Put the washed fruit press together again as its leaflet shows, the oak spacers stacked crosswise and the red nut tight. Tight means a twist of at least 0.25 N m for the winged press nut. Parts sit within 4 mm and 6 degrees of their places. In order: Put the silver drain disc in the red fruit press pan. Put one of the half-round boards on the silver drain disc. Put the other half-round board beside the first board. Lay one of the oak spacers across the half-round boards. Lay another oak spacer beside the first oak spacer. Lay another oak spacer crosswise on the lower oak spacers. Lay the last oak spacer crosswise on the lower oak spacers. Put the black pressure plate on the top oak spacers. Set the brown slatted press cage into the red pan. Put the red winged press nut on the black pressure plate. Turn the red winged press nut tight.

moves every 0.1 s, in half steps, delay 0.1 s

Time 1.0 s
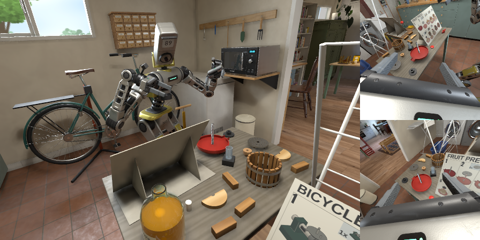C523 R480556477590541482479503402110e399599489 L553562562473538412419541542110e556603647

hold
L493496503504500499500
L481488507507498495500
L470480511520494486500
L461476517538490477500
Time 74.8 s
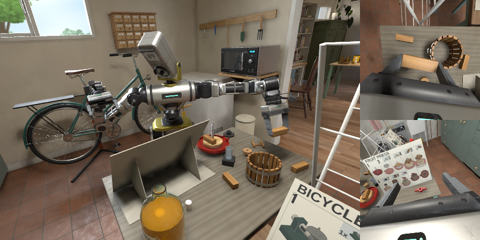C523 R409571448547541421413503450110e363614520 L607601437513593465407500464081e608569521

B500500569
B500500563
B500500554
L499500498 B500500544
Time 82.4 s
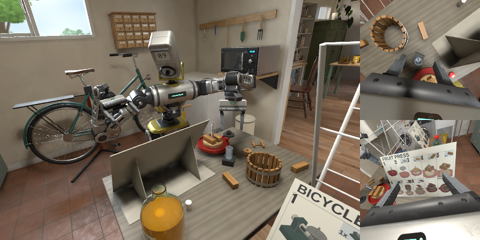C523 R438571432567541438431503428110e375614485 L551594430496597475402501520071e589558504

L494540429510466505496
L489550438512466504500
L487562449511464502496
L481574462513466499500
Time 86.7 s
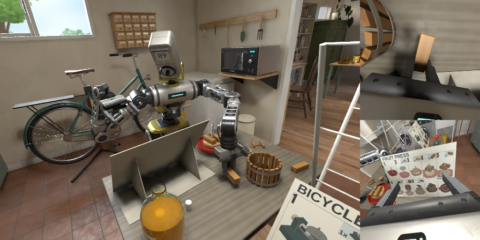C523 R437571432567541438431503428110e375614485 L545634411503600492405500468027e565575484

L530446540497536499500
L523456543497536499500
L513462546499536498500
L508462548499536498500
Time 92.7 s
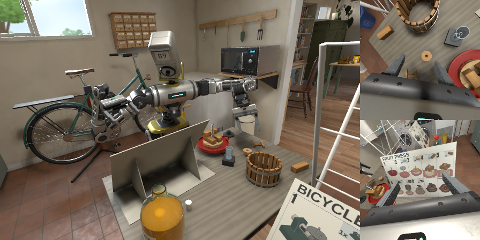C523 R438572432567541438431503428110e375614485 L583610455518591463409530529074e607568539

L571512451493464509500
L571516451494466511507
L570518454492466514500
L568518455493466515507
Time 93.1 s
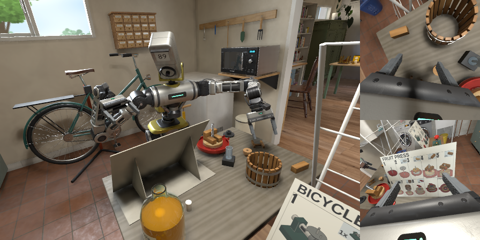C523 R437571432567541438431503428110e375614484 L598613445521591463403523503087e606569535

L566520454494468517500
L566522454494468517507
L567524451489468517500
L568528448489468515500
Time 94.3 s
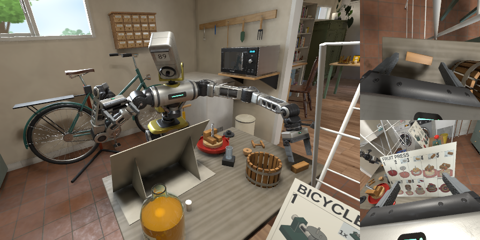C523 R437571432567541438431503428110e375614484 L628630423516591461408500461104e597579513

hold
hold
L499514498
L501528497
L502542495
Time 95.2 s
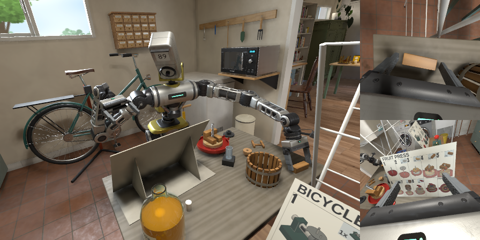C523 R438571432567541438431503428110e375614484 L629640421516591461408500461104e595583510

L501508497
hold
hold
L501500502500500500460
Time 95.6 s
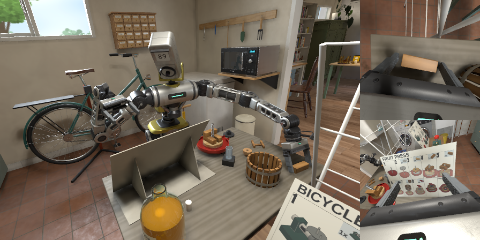C523 R437571432567541438431503428110e375614484 L629642421516591461408500461104e594584509

L501500502500500500460
L500500500500500500470
hold
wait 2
L500492500
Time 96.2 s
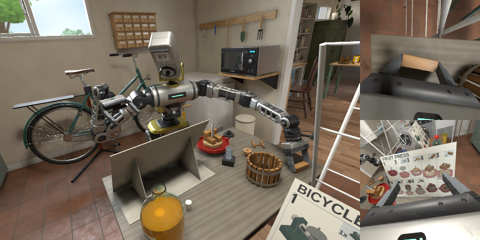C523 R437571432567541438431503428110e375614484 L629642421516591461408500461081e594584509

L498482501
L491468510
L478458521
L457456538500498500500
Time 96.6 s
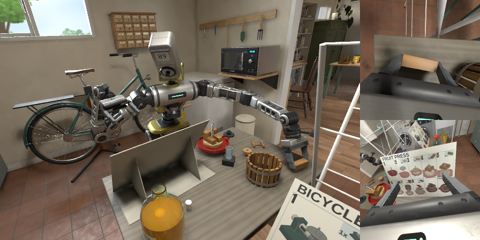C523 R438571432567541438431503428110e375614484 L627637422517590461408500461081e595583511

L436458550
L421462556501496502500
L414460554501494502500
L410462551503494501500
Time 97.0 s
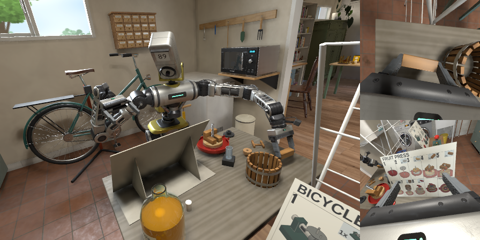C523 R438571432567541438431503428110e375614484 L614628433518590461409500459081e603578525

L410462549503494501500
L406464546501494502500
L405464543501494502500
L404464541501494502500
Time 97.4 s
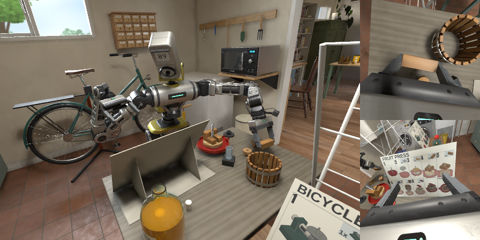C523 R438571432567541438431503428110e375614484 L594620443519590462411500455081e606575532

L402466541501492502500
L402466541502492499500e495480481
L402468540502494499500e490478468
L402472541503494501500e488478464
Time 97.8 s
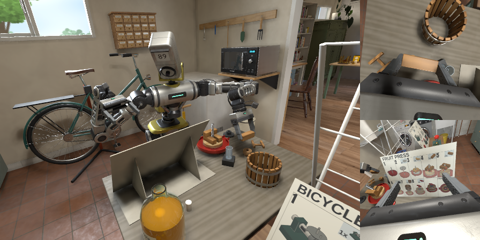C523 R438571432567541438431503428110e375614484 L574613452522590463413500450081e605572531

L401474544501494502500
L402476546500494500500
L404482547
L420492543
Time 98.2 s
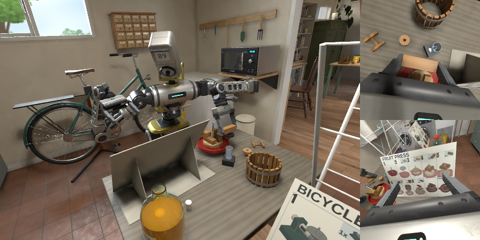C523 R437571432567541438431503428110e375614484 L553607462523590464416500446081e602568522

L439504536503498501500e477480462
L464514522e486476480
L483522511e495486493
L495520504
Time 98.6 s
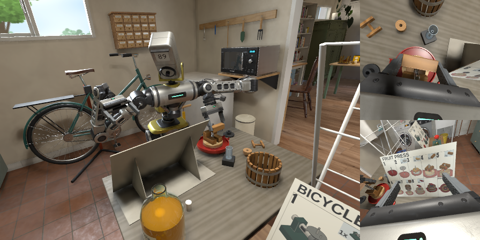C523 R437571432567541438431503428110e375614484 L542609468524590465416500445081e597564513

L499512503
hold
hold
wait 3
L499512503
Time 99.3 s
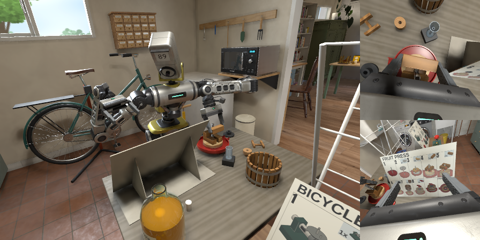C523 R438571432567541438431503428110e375614484 L542611469523591465416500446081e597564513

L496526506
L495538508
L493540509
L496534506498500501500
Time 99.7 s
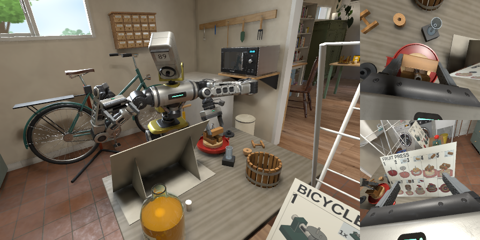C523 R437571432567541438431503428110e375614484 L541616470523591465416500446081e597567513

L499520503
L501510502
L500506500500500500515
hold
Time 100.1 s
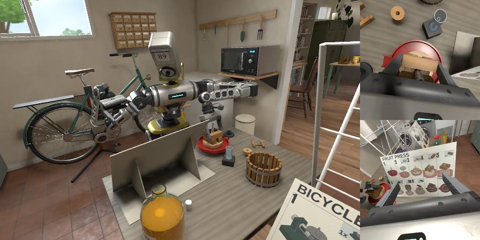C523 R438571432567541438431503428110e375614484 L541621470523590464416500446081e597570513

hold
hold
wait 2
L499492503
L496480506
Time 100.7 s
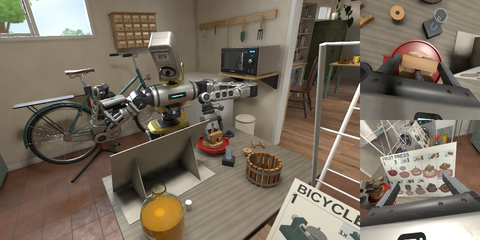C523 R438571432567541438431503428110e375614484 L541621470523591464416500446096e597570513

L494456511502502499500
L491434516504508499500
L498424522511526500500
L507428529517544500500
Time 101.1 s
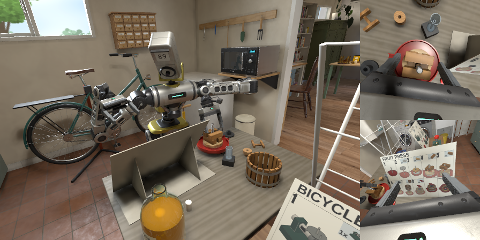C523 R437571432567541438431503428110e375614484 L539611473522591465414501450096e597565512

L519446533519556499500
L526464535517560500494
L533480537515560499500e532508580
L536492538515562499497e529514581
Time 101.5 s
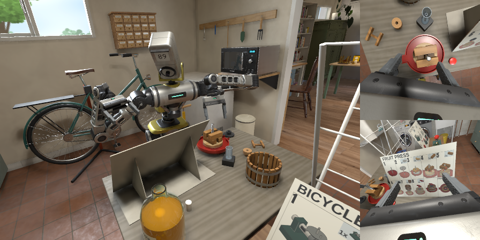C523 R438571432567541438431503428110e375614484 L544600480509595471401505489090e602561525

L538502539512562498500e522520581
L540510538509562496496e519524583
L541518540507564497500
L540522538506564500495
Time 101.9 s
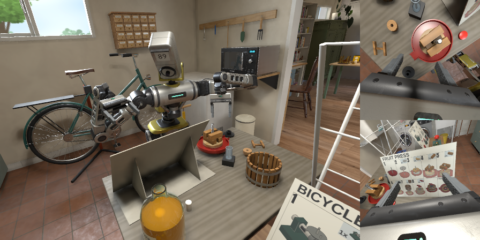C523 R437571432567541438431503428110e375614484 L552601489498597477406507534082e607565542

L540526538506564500500
L538528539504562500496
L538530539504562505500
L536530540503562507496
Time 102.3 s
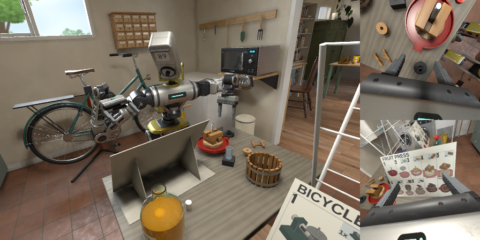C523 R437571432567541438431503428110e375614484 L560606497488598484431504572073e608570561

L536532540502562512500
L535532540499562515496
L533534541496562519500
L531536542495558521496
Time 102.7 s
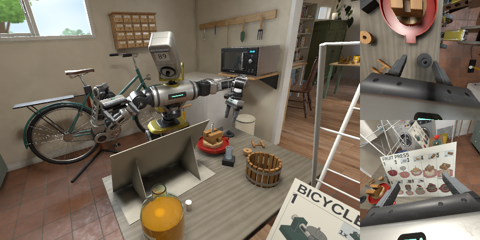C523 R438571432567541438431503428110e375614484 L568613506473596493470498595065e604572576

L529546542495550521500
L526554539496542519500
L513550527497526510500
L501540513499510503500
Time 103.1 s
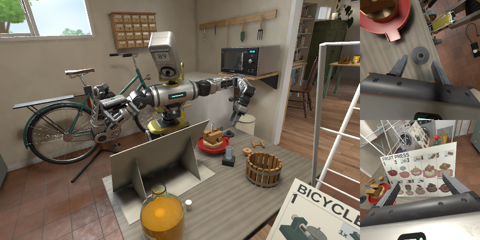C523 R438571432567541438431503428110e375614484 L574623514458591502504500600061e601571585

L497526503500502500500
L498514501
hold
hold
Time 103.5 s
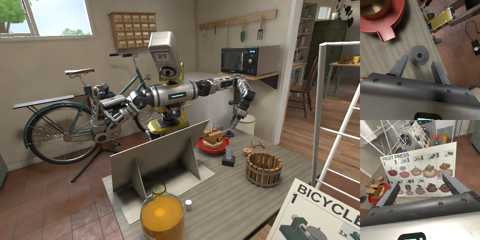C523 R438571432567541438431503428110e375614484 L573628515458591503506500600061e601571585

hold
L496512500
L489526500
L483540500
L480548499
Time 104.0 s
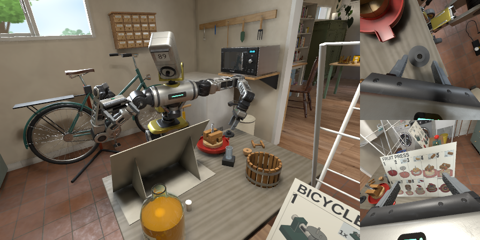C523 R437571432567541438431503428110e375614484 L572631515458591503506500600061e601571585

L485542499498500501500
L492528501
L496514501
L497508499
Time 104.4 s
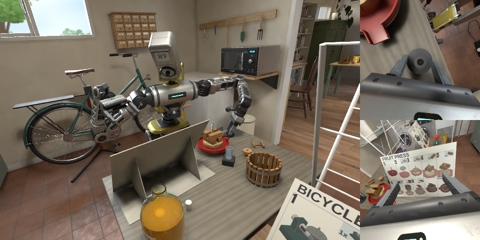C523 R438571432567541438431503428110e375614484 L569639515458591502506500600061e601572583

hold
hold
L501500502500500500460
L501500502500500500460
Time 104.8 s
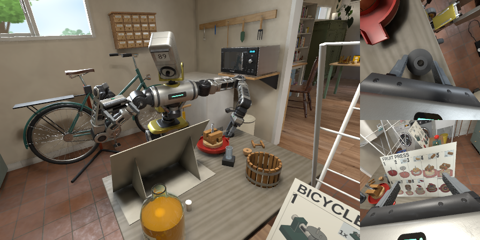C523 R438571432567541438431503428110e375614484 L569640515458591502506501600061e602573583

L500500500500500500466
hold
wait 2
L500492500
L499480498
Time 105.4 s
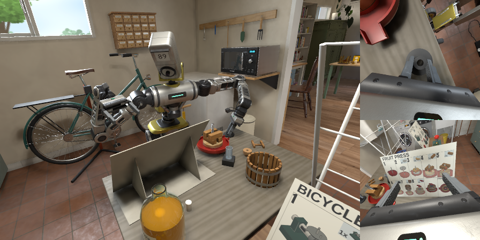C523 R438571432567541438431503428110e375614484 L569640515458591502506501600031e602573583

L495454491500498500500
L488432481500494500500
L479418463502488499500
L469414446502482499500
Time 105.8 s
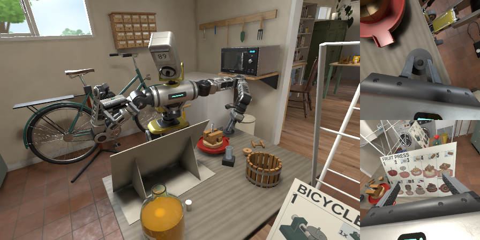C523 R438571432567541438431503428110e375614484 L568632513458591501504501600031e602572583

L462418435500478500500
Re500502500 L461422431500476500500e522500428
L460426428500476500500e522494417
L458426428500478500500e515490409
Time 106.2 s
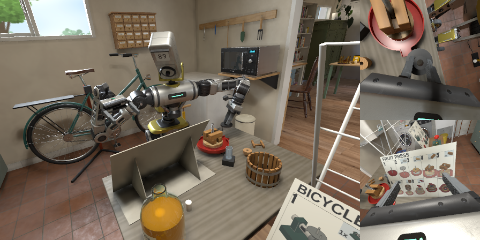C523 R438571432567541438431503428110e375614484 L561615500459591496488500599031e606573571

L458430430499480503500e509488411
L462434435499480503500e503482418
L469446447499486503500e498478432
L477460462
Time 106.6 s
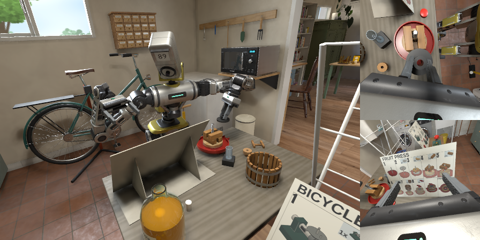C523 R438571432567541438431503428110e375614484 L552600485460591489473499596031e608571551

L487474477498498501500
L493486488500498500500
hold
hold
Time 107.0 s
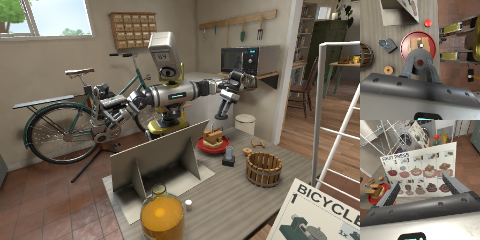C523 R438571432567541438431503428110e375614484 L549594480460591488470500595031e608568544

hold
hold
hold
L488498496
L473500491498500501500
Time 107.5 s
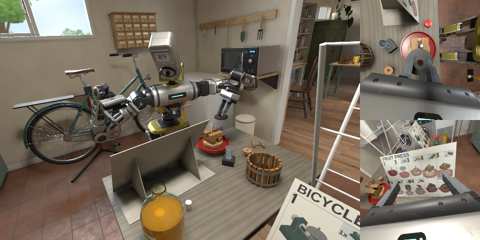C523 R438571432567541438431503428110e375614484 L548594479460591488470499595031e608568543

L456504487
L449510485498500501500
L457520489
L472530494498500501500
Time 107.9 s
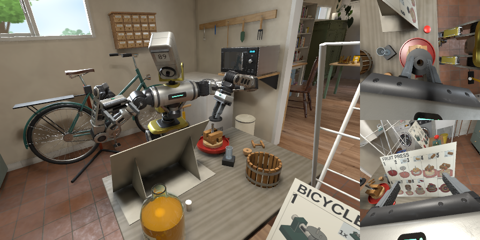C523 R437571432567541438431503428110e375614484 L539596477460591487470500595031e607567537

L488528496
L497522499
L500524500
L500532500
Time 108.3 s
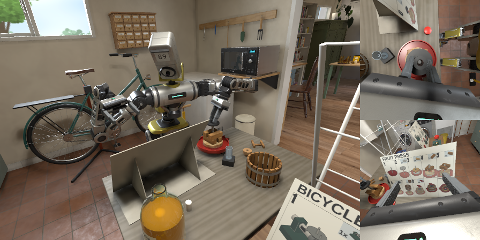C523 R438571432567541438431503428110e375614484 L537602476459590486470501595031e606570535

L500542500
L501544502
L503534501
L502522499
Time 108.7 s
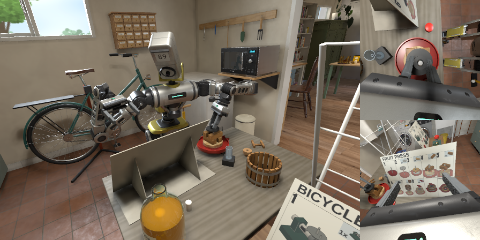C523 R438571432567541438431503428110e375614484 L537610476459590486470501595031e607573536

L500510500
L500506500500500500519
L500502500
hold
